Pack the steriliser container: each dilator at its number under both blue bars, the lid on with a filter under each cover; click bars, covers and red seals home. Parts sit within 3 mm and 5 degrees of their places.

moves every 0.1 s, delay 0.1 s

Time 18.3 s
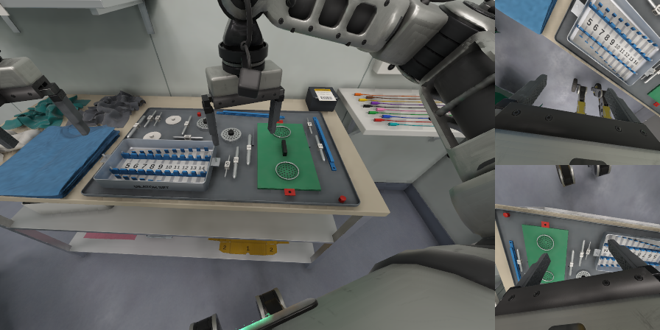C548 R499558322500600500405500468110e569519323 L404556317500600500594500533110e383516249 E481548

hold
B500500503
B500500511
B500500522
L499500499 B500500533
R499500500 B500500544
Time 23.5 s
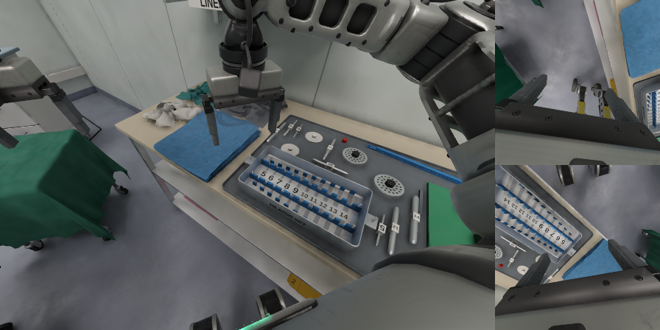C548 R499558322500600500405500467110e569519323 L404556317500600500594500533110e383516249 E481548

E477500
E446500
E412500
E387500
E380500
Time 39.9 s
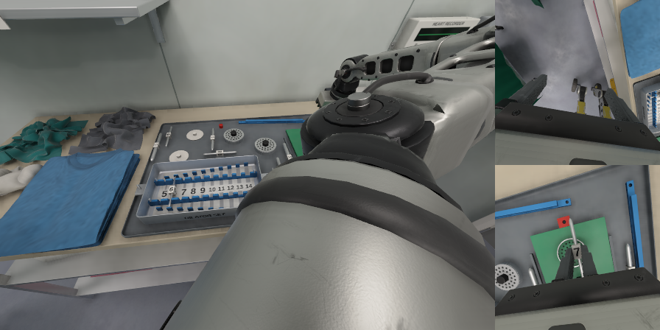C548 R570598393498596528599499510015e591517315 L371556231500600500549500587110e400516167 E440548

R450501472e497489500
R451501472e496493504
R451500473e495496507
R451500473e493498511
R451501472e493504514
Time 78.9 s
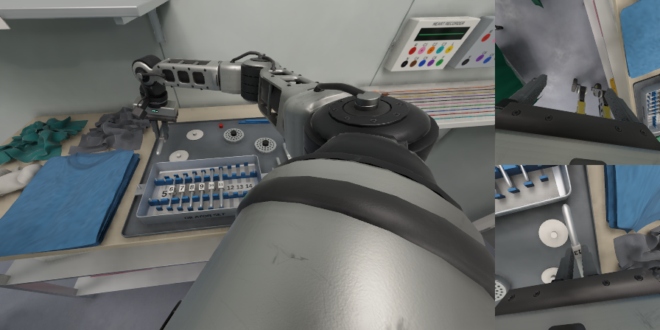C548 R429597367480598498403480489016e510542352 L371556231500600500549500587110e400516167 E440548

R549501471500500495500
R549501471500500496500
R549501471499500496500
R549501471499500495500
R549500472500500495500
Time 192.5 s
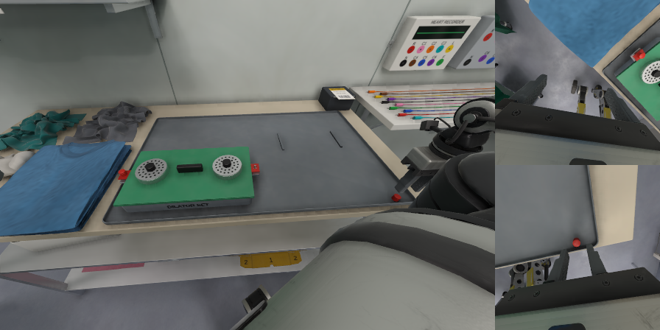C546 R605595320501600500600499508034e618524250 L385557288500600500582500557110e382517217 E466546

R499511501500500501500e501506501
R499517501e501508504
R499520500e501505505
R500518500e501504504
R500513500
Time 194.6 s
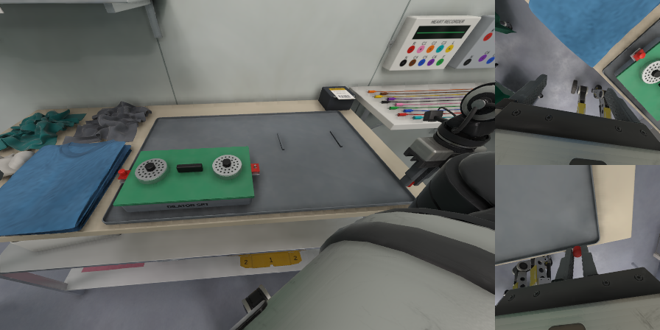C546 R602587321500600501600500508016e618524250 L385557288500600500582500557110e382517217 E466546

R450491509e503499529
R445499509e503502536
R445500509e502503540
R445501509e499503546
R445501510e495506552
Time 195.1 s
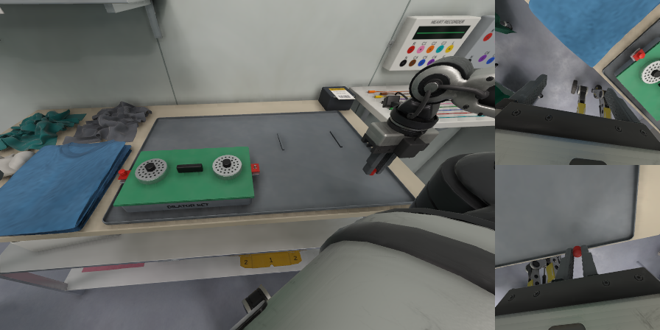C546 R575583325501600500600499508016e619523265 L385557288500600500582500557110e382517217 E466546

R445501510e490508556
R445500510
R445500509
R445500509
R446501509
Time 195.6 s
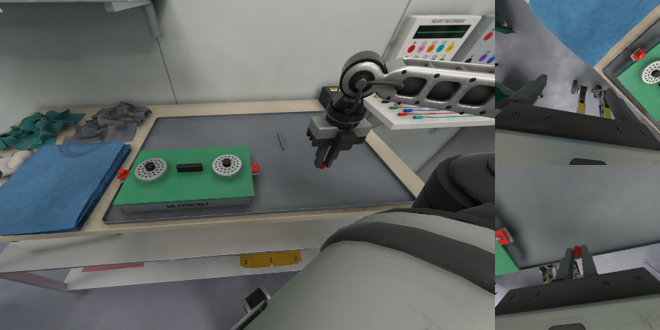C546 R545582330500600500600500508016e612527296 L385556288500600500582500557110e382517217 E466546

R445500510
R445500510e455509549
R446500509e451509542
R450502508e453508534
R456505507e458506526
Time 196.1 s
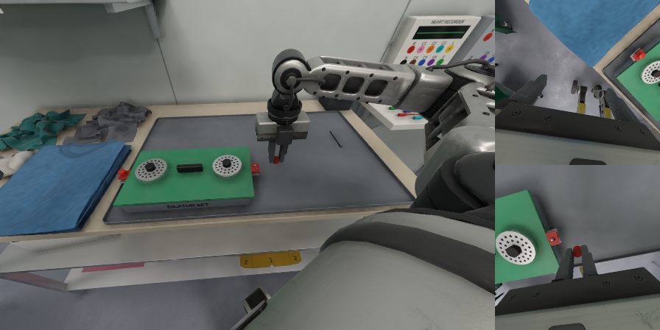C546 R519583334501600500600499508016e590534323 L385557288500600500582500557110e382517217 E466546

R472508505e474505514
R487510502
R497508500
hold
hold
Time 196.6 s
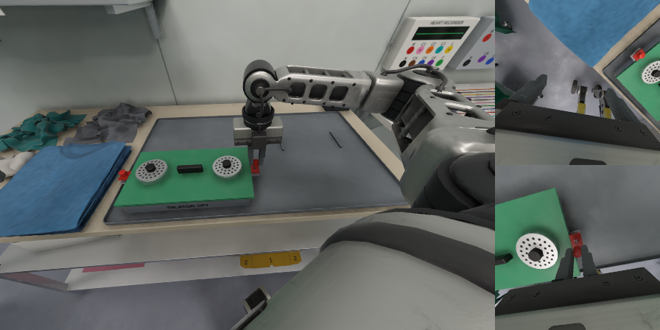C546 R506588336500600500600500508016e578538330 L385558288500600500582500557110e382517217 E466546

hold
R500502503
R499504506
R499506506
R500506503500501500500
R500507501
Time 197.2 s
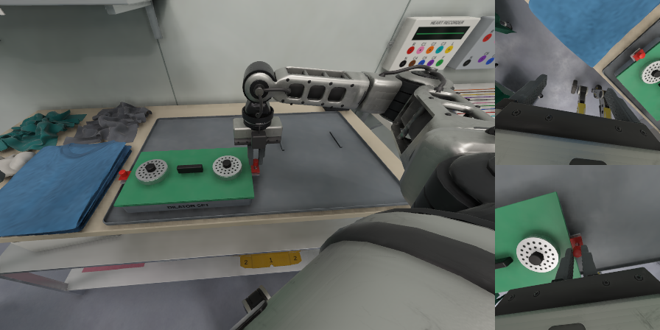C546 R506589338500600500600500508016e577538330 L385557288500600500582500557110e382517217 E466546

R500508500
R500508500
R500507500
R500505500
hold
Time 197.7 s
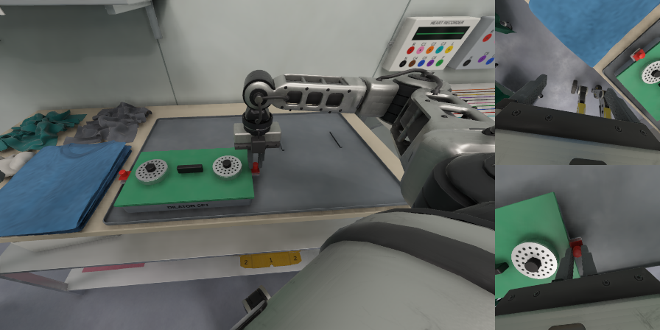C546 R506593338500600500600500507016e578540330 L385557288500600500582500557110e382517217 E466546

hold
R500500500
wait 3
R500500500500500500510
R500500500500500500505
hold
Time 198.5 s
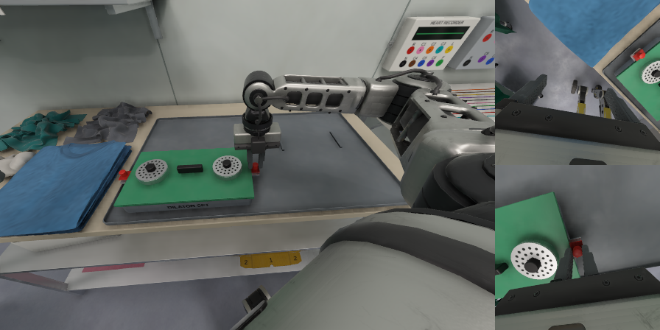C546 R506593338500600500600500507018e577540330 L385557288500600500582500557110e382517217 E466546

hold
hold
R500498500
R500495500
R500493500
R500492500
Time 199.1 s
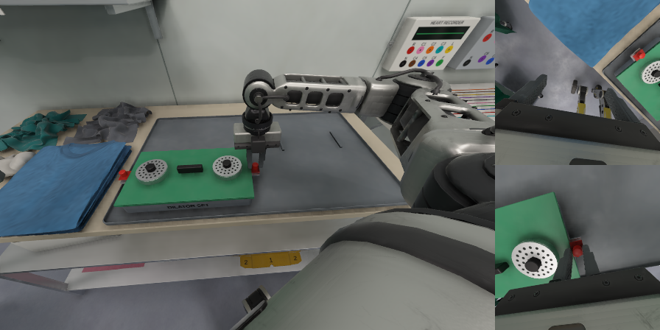C546 R506592338500600500600500507021e577539330 L385557288500600500582500557110e382517217 E466546

hold
R500498500
R500500500500500500479
hold
hold
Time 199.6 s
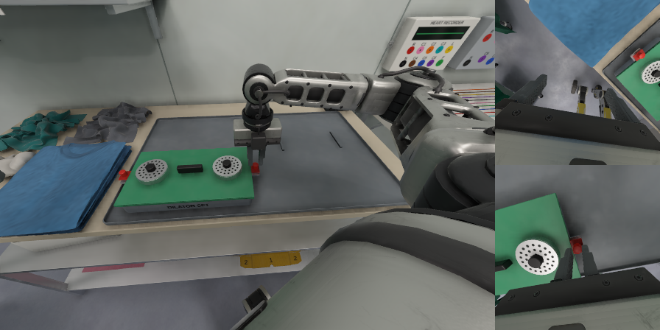C546 R506590338500600500600500507003e577539330 L385557288500600500582500557110e382517217 E466546

hold
hold
R500502500
R500505500
R500508500
R500510500
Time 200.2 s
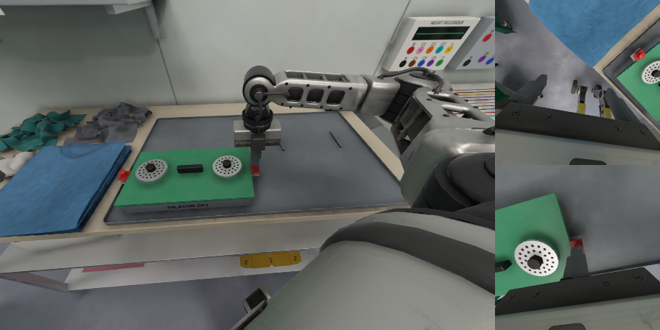C546 R506591338500600500600500507000e577539330 L385557288500600500582500557110e382517217 E466546

R500514500
R501516500
R501517500
hold
hold
R501510500
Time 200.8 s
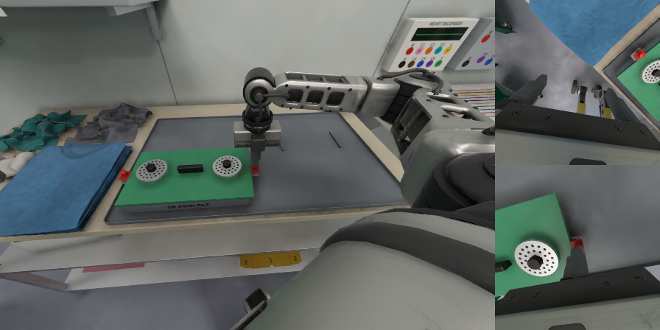C546 R505591339499600501600501507000e578539331 L385558288500600500582500557110e382517218 E466546

R501503500
R500498500
R500490500
R499476499
R498465498500500500540
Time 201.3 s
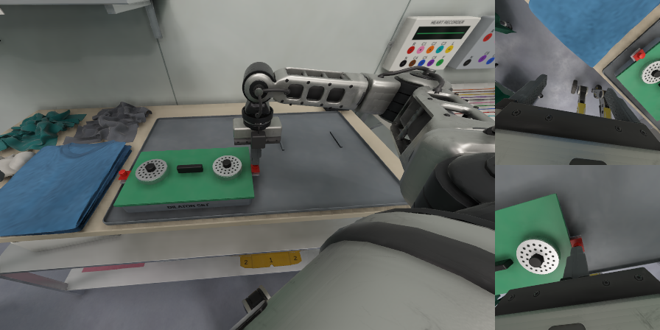C546 R506588338500600500600500507000e577539330 L385557288500600500582500557110e382517217 E466546

R494458492500499500540
R490455486500498500540
R485458479500495500540e480483509
R480465473500491499540e476475509 Le500499499
R479473471500491499540e476470507
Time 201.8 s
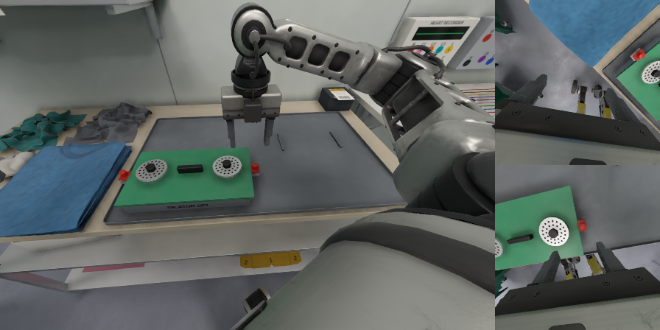C546 R500566331500600500599500513080e571532333 L385558288500600500582500557110e382517217 E466546

R481480473499492500500e478475504
R486487479499495500500e481486503
R491492487500497500500
hold
R499499499
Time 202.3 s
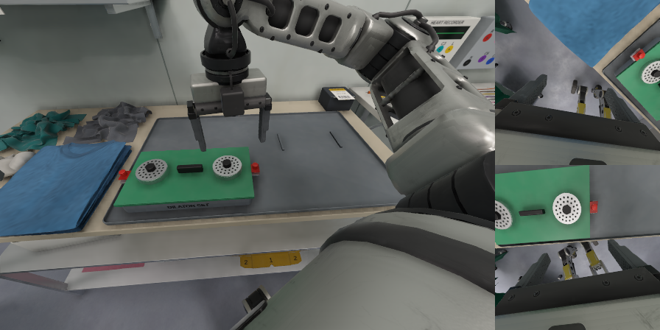C546 R493557320501600501597499524109e561521336 L385557288500600500582500557110e382517217 E466546

hold
hold
hold
R500501500
hold
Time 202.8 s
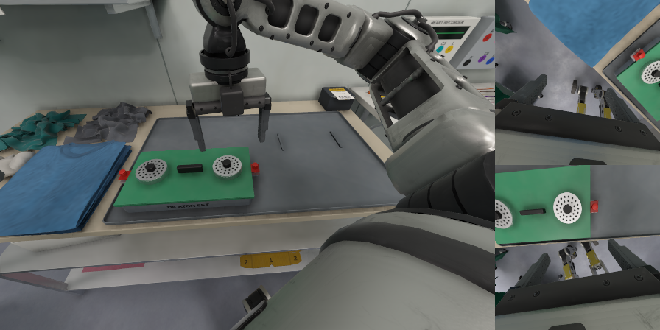C546 R493557320501600500597499523109e560521336 L385557288500600500582500557110e382517217 E466546

hold
R500500500
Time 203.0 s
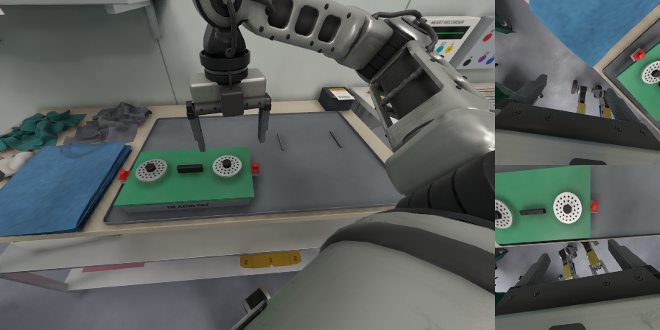C546 R493557320501600500597499523109e560521336 L385557288500600500582500557110e382517217 E466546

done
